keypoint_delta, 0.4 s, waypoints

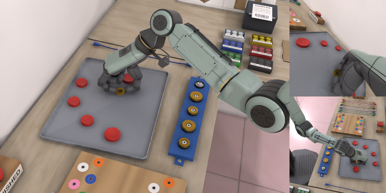R -39 675 725, 0 100 0, -100 0 -6, 14, tips 22 33 129, 23 78 130, 8 53 89, -13 48 79. Camera 681, 4 69 72, 100 -5 0

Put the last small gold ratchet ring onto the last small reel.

R500500500495500500505500500t500502499i501495499m500500499r500500499
